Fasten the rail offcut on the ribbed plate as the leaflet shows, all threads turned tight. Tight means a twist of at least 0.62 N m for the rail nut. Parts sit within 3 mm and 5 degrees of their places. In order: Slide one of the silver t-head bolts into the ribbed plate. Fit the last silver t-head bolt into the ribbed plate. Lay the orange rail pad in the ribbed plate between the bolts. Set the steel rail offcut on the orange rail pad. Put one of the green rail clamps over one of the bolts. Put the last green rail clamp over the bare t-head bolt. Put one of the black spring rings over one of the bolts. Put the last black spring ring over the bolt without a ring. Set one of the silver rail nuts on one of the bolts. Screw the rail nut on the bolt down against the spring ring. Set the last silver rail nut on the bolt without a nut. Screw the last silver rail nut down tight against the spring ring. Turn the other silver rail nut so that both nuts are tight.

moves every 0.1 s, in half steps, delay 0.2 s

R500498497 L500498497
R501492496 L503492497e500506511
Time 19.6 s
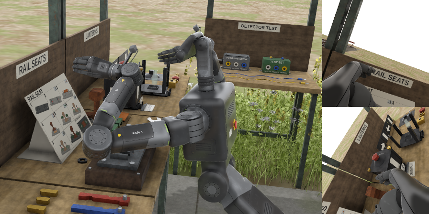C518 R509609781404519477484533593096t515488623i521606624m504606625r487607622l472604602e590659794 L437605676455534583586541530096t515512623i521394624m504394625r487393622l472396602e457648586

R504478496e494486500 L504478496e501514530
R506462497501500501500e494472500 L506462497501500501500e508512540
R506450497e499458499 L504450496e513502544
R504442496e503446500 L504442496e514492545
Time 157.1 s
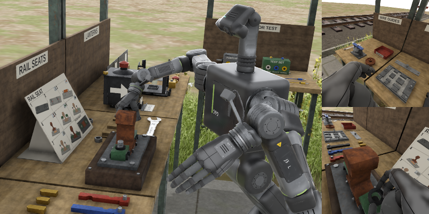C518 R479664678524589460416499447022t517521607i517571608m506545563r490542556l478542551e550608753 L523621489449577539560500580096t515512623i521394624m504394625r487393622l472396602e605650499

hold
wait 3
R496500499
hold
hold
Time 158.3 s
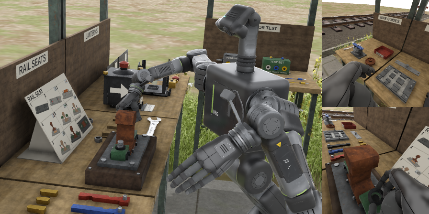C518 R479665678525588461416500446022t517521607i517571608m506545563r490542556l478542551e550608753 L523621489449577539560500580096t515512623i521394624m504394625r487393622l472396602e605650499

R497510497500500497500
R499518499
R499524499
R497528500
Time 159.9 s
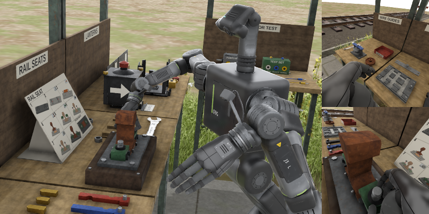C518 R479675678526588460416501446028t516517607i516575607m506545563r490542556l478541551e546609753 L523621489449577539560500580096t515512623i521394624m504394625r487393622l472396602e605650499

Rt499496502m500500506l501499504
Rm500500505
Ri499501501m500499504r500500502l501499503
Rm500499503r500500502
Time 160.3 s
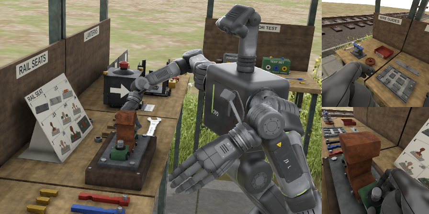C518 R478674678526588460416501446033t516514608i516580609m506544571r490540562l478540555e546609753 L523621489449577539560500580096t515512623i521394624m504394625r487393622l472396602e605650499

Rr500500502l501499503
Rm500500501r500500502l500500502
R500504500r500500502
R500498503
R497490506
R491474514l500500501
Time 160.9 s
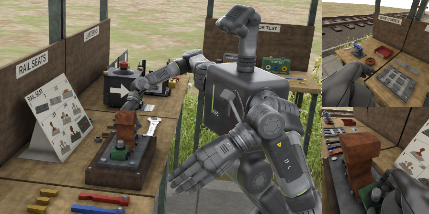C518 R478674678526588461416501446033t516514609i515580609m506543574r490540565l479539559e546609753 L523621489449577539560500580096t515512623i521394624m504394625r487393622l472396602e605650499

R484458524500502500500t500501499i500499499
R476452538503506500500t500502499
R467458547504510501500
R464478552506516503500
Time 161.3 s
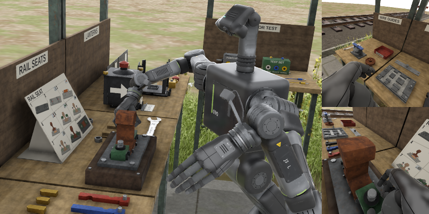C518 R476668682526588460415501447034t515513609i515580609m506543574r490540566l478539560e549609753 L523621489449577539560500580096t515512623i521394624m504394625r487393622l472396602e605650499

R466504551507522504500
R473528541508522503500
R480540528508520503500e503500500
R487538516506516503500
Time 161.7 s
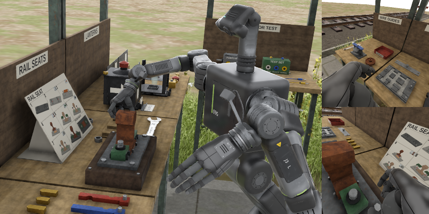C518 R469665693519590461409501459032t515514609i516579609m506543574r490540566l478539560e551608753 L523621489449577539560500580096t515512623i521394624m504394625r487393622l472396602e605650499

R493530507504512501500
R499516501
R499504499501502501500
hold
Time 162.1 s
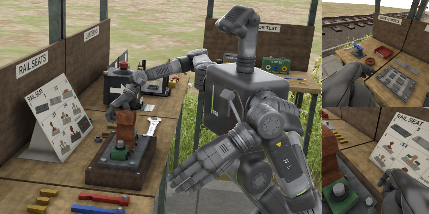C518 R467672697514592463405502468032t515514609i516579609m506543574r490540566l478539560e551608753 L523621489449577539560500580096t515512623i521394624m504394625r487393622l472396602e605650499

hold
Ri500500501
Rt501498503i500503505m500500504
Rt502492511i502512513m499504522
Rt502483514i504520514m499525542
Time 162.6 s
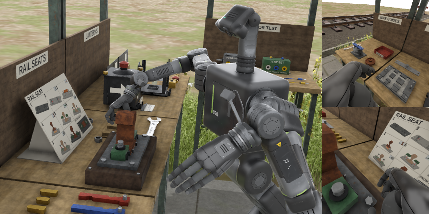C518 R467673697513592463405501469032t515514609i516579609m506543574r490540566l478539560e551607753 L523621489449577539560500580096t515512623i521394624m504394625r487393622l472396602e605650499

R499500499t497479511i506520510m500549544
Rt500483505i506513503m501557528
Rt499490500i505505500m501537508
Rt500496499i503502500m501520501
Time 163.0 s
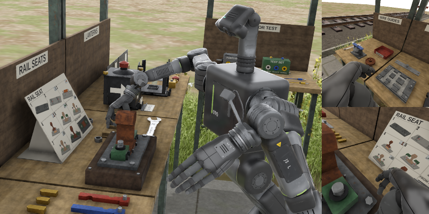C518 R467673697513592463405501469089t515492624i521604625m505587625r490540566l478539560e551607753 L523621489449577539560500580096t515512623i521394624m504394625r487393622l472396602e605651499

hold
Ri500502499m500504500
hold
hold
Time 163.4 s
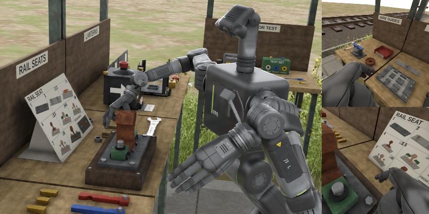C518 R467673697513592463405501469096t515488623i524605624m506606626r490540566l478539560e551607753 L523621489449577539560500580096t515512623i521394624m504394625r487393622l472396602e605651499

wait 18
R501500510503504500500t500504501i500497501m500498500
R504500527506510500500t500511501i500489501m500493500
R501500550507518501500t500516501i500484501m500488500
R496500569508524503500t500514500i500487500m500487500
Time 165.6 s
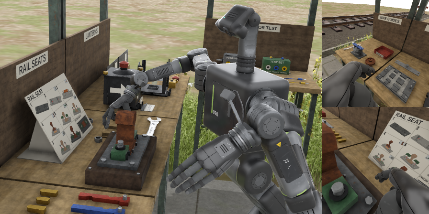C518 R467673698512593464404501471096t515490624i524604625m506605625r490540566l478539560e553607753 L523621489449577539560500580096t515512623i521394624m504394625r487393622l472396602e605651499

R484500586513530501500t500512500i500488500m500488500
R473502597516536501500t500513500i500487500m500488500e510488499
R460502599516538501500t500507500i500493500m500488500e497492500
R450504597514538500500t500506500i500495500m500489500e482494501
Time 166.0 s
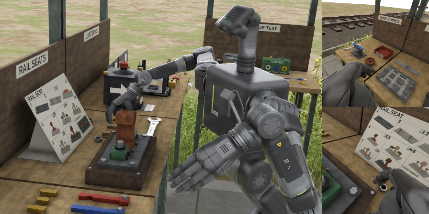C518 R465673714505595470401502490065t515508624i524586625m506590625r490540566l478539560e558604753 L523621489449577539560500580096t515512623i521394624m504394625r487393622l472396602e605650499

R442504595516538499500t500503500i500497500m500495500e465496501
R437504590517538497500t500501500i500499500m501500500e449500500
R432506587517540497500t500505500i500496500m500498500r500500499l500501499e439504498
R426510582516538496500t500499500i500499500m500499500r500500501l501500500e431510496
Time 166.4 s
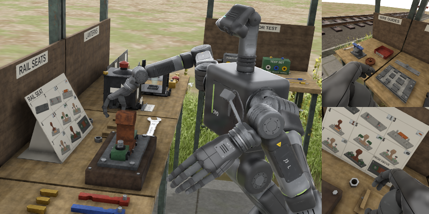C518 R456674733498598478401501515049t515515624i524579625m506578625r490540566l478539560e554603753 L523621489449577539560500580096t515512623i521394624m504394625r487393622l472396602e605650499

R419512575516538496500t500505500i500497500m500496500r500500499l501500499
R415516568516538493500t500499500i500501500m500499500r500500501l501500500
R419516552514534494500
R428518538513530496500m500501500
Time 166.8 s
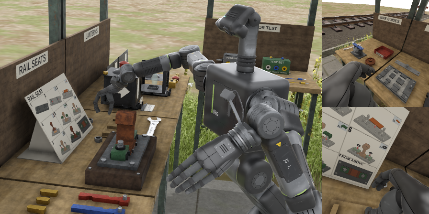C518 R438677754497600491411501545044t515518624i524576625m506577625r490540566l479539559e534606751 L523621489449577539560500580096t515512623i521394624m504394625r487393622l472396602e605650499

R446514522510522496500
R465510510506514497500
R483504503504506499500
hold
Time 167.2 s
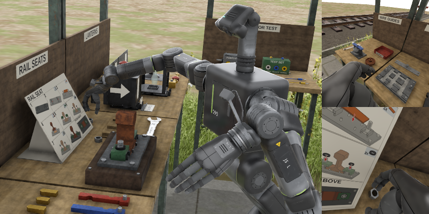C518 R425681762500600498421501561046t515516624i524577625m506577625r490540566l479539559e520609746 L523621489449577539560500580096t515512623i521394624m504394625r487393622l472396602e605650499

hold
hold
hold
hold
